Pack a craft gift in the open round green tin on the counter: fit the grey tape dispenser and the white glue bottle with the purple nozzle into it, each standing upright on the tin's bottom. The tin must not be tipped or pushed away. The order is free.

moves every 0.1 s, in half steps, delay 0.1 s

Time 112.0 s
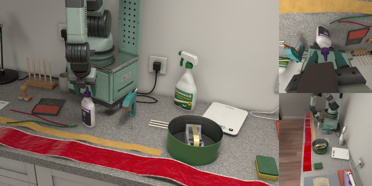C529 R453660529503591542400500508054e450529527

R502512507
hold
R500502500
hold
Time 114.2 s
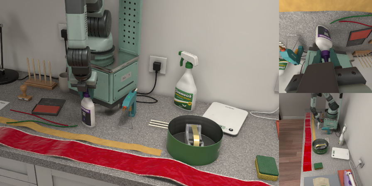C529 R453664531503591542400500508029e450531524

hold
R500486500
R500466500
R500444500
R501424498
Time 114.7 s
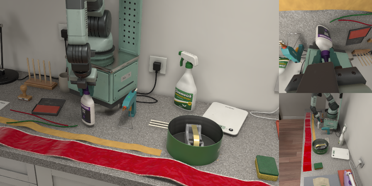C529 R453659531503591542400500508029e450529527

R505410498500502500500
R512400496500506500500
R530402490500514500500
R548414482503522499500
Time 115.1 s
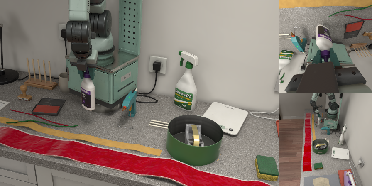C529 R455640530504591541401500511029e453518546

R568430475503526499500
R583452470500526500500
R597470465500526500500
R600486464500528500500
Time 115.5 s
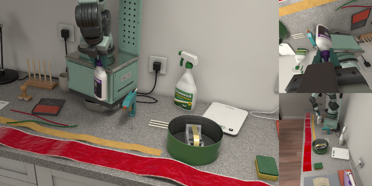C529 R471626524512591540404500529029e457514557

R602496463500528500500
R602500463500528500500
R601502462501528498500
R603502461499528497500
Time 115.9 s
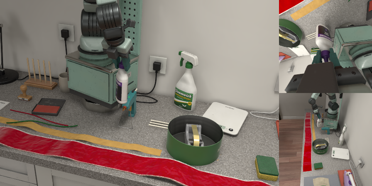C529 R492625517520591538412499548029e461515552

R601502460498528499500
R601504460500528500500
R603510461500528500500
R599514461498528499500
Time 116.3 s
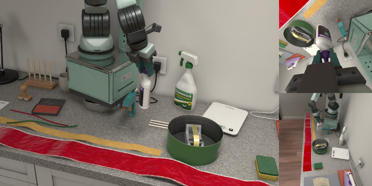C529 R514625508527590533423499564029e466519544

R601520460498528499500
R594526463500526500500
R583534468500518500500
R567538472498510499500
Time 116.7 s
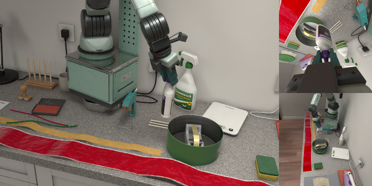C529 R535630501532591527437499578029e475525535

R547534479498506499500
R526526489
R511518494
R505510498
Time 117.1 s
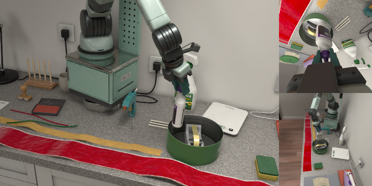C529 R544637497534591525440500580029e481531529

hold
hold
hold
R504514495
R507530492
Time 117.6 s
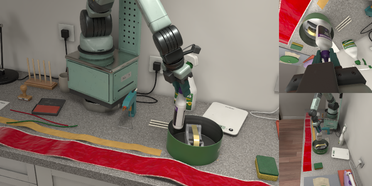C529 R544638497534591525440500580029e482532528

R506552496
R503566499
R499576502
R497572501
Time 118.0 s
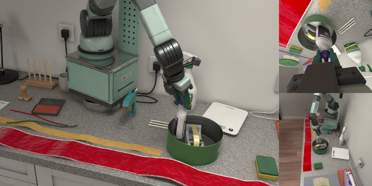C529 R545650496534591525440500580029e485537522

R500556500
R500540500
R500524500
R500514500
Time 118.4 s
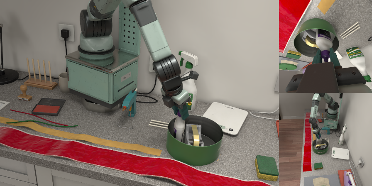C529 R545662496534591525440500580029e487545516

R500506500
hold
hold
R500498500
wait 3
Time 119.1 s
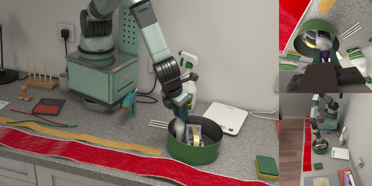C529 R545663496534591525440500580029e487546515

R500500500500500500525
hold
hold
hold
hold
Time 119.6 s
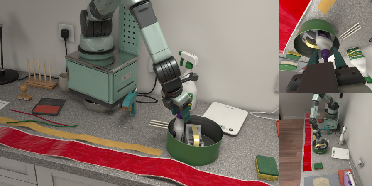C529 R545663496534591525440500580054e487546515

hold
hold
R494490498
R490478494
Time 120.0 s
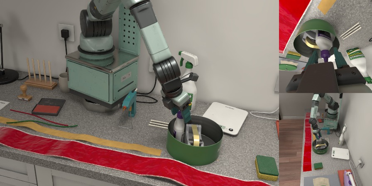C529 R545663496534591525440500580054e487546515

R482456486
R476434480
R471420476
R470420478
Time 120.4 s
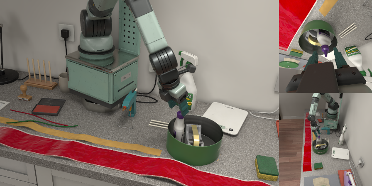C529 R541652493534591525440500580054e484540518

R475434482
R482452486
R488468491
R493484495
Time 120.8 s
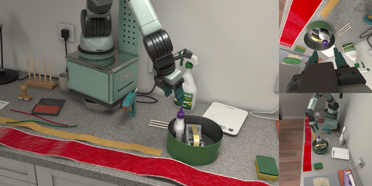C529 R536639489534591525440500580054e479533524

R497494497
R500498500
hold
hold
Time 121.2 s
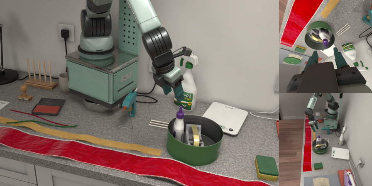C529 R535637489534591525440500580054e478532525

hold
hold
hold
hold
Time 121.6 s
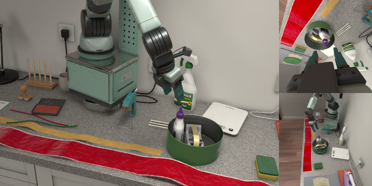C529 R536637489534591525440500580054e478532525

hold
hold
hold
hold
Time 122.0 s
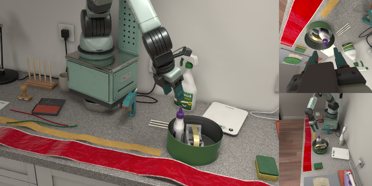C529 R536637489534591525440500580054e478532525

done
